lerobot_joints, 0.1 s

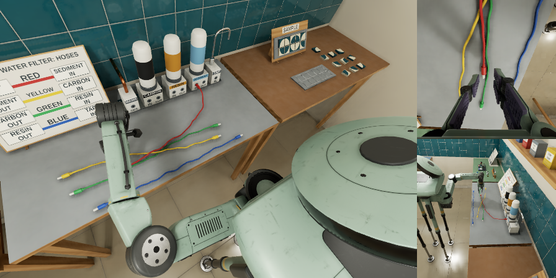R joints -91 109 78 99 -101 -101 -107, 605 338 936, -2 17 -99, -99 -11 0, 30. Torso joints 571. Base. Camera 195 289 1616, 42 -36 -83, -52 -84 11
{"j1.pos": -90.8, "j2.pos": 109.1, "j3.pos": 77.8, "j4.pos": 99.3, "j5.pos": -101.5, "j6.pos": -101.2, "j7.pos": -106.9, "grip.pos": 25, "t1.pos": 570.5, "forward.pos": 0.0, "left.pos": 0.0, "turn_left.pos": 0.0}

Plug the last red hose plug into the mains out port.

{"j1.pos": -90.3, "j2.pos": 108.5, "j3.pos": 77.7, "j4.pos": 100.0, "j5.pos": -102.1, "j6.pos": -101.1, "j7.pos": -107.9, "grip.pos": 20, "t1.pos": 570.5, "forward.pos": 0.0, "left.pos": 0.0, "turn_left.pos": 0.0}
